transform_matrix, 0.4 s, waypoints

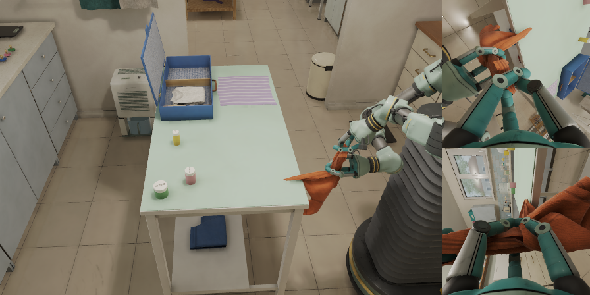R 540 -3 889, 100 -1 -10, -8 50 -86, 0, tips 0 -9 143, 4 0 144, -7 -1 146. L 524 -3 995, 52 -19 -84, 85 23 47, 23, tips 0 -13 139, 0 19 139, 25 -8 133. Base. Camera 985 952 1855, -2 -75 -66, -100 4 -1
right matrix: -0.060 -0.076 0.995 0.540 -0.865 0.502 -0.013 -0.003 -0.498 -0.862 -0.096 0.889; gripper: 0.000; thumb: 0.000 -0.009 0.143; index: 0.004 0.000 0.144; middle: -0.007 -0.001 0.146
left matrix: -0.103 0.851 0.515 0.524 0.953 0.232 -0.192 -0.003 -0.283 0.472 -0.835 0.995; gripper: 0.023; thumb: 0.000 -0.013 0.139; index: 0.000 0.019 0.139; middle: 0.025 -0.008 0.133
base: 0.000 0.000 0.000

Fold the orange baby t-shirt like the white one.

right matrix: -0.047 -0.096 0.994 0.521 -0.866 0.501 0.008 0.000 -0.498 -0.860 -0.106 0.885; gripper: 0.035; thumb: 0.000 0.013 0.128; index: -0.027 -0.016 0.113; middle: 0.028 -0.016 0.112
left matrix: -0.105 0.851 0.514 0.518 0.956 0.229 -0.186 -0.003 -0.276 0.472 -0.837 1.000; gripper: 0.050; thumb: 0.000 -0.026 0.126; index: -0.032 0.019 0.112; middle: 0.032 0.018 0.115
base: 0.000 0.000 -0.001
